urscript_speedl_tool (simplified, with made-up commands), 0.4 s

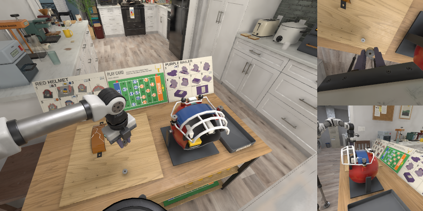R -139 482 297, -1 100 0, 71 0 71, 24. Base. Head -25 43. Camera 704, 0 68 73, 100 0 0

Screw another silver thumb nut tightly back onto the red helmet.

speedl(in_tool([-0.043, 0.193, -0.185, 0.00, 0.00, -0.69]), a=5)
rq_move(254)
set_base([0.000, 0.000, 0.000])
set_head([0.00, 0.00])
